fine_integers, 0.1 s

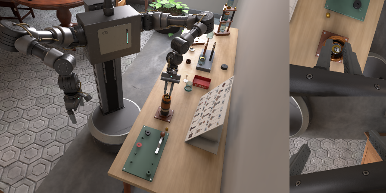R 458 -357 961, 0 0 -100, 83 -56 0, 110. L 515 161 922, 35 -35 -87, -70 -71 0, 21. Base. Camera 1209 -407 1764, -61 36 -70, 48 88 3
45843,-35727,96142,27733,14732,23,11000,51468,16052,92211,26497,-10814,7032,2095,0,0,0

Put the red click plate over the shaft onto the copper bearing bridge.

45783,-35752,96153,27732,14732,38,11000,52608,14717,97495,26506,-10826,7035,2095,-1,0,-1
